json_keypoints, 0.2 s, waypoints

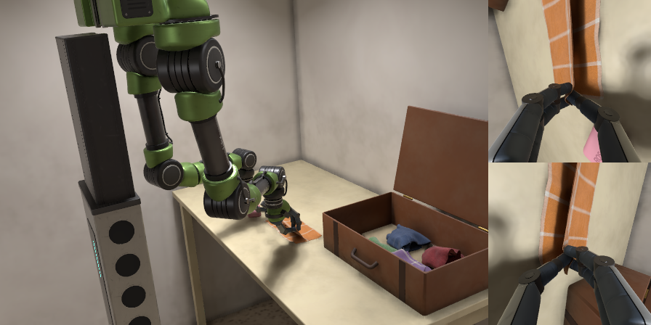R 495 100 52, 62 17 -76, 74 20 64, 0, tips 0 -5 146, 12 0 146, -12 2 147. L 507 291 51, 62 -18 -77, -73 22 -64, 0, tips 0 3 145, 12 -4 147, -12 -4 147. Base. Camera -268 -1254 815, 38 87 -31, 90 -43 -9
{"right": {"points": [420.9, 79.5, 143.6, 488.0, 98.2, 45.4, 502.7, 102.3, 58.2], "thumb": [0.0, -5.2, 145.6], "index": [11.5, 0.5, 146.4], "middle": [-11.5, 2.3, 147.2]}, "left": {"points": [432.7, 313.6, 142.9, 499.3, 293.7, 44.5, 513.9, 289.3, 57.4], "thumb": [0.0, 3.2, 145.0], "index": [11.5, -4.0, 147.1], "middle": [-11.5, -3.5, 147.1]}, "base": [0.0, 0.0, 0.000]}

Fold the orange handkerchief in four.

{"right": {"points": [409.5, 83.7, 123.3, 472.2, 98.9, 21.6, 488.0, 102.8, 34.0], "thumb": [0.0, 12.7, 136.2], "index": [11.5, -13.1, 139.3], "middle": [-11.5, -12.4, 139.5]}, "left": {"points": [428.1, 316.5, 122.8, 489.1, 296.5, 20.9, 504.3, 291.5, 33.0], "thumb": [0.0, -13.4, 136.1], "index": [11.5, 11.2, 139.3], "middle": [-11.5, 11.8, 139.4]}, "base": [0.1, 0.2, 0.000]}
